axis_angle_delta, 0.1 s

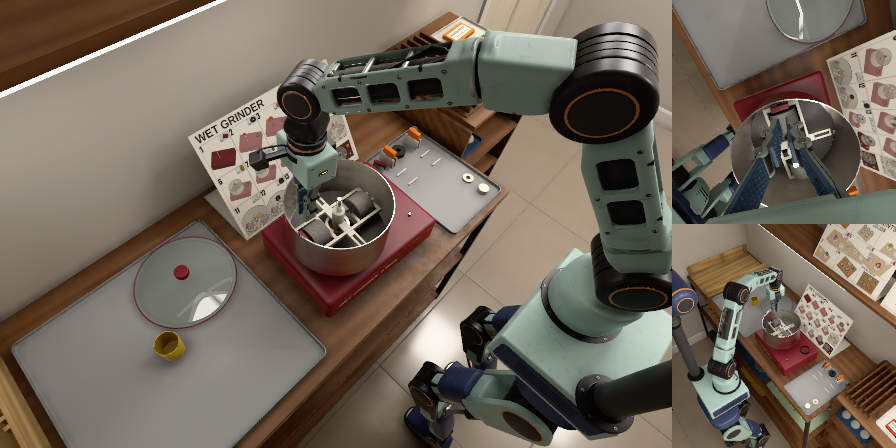R 514 256 265, 0 3 -100, 99 -12 0, 10. Base. Camera 158 552 926, 37 -40 -84, -69 -72 4

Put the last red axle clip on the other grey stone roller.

position: 1.4 -4.6 0.9; rotation: -0.01 0.05 -1.00 14.0; gripper: 3.4
base: 0.0 0.0 0.0
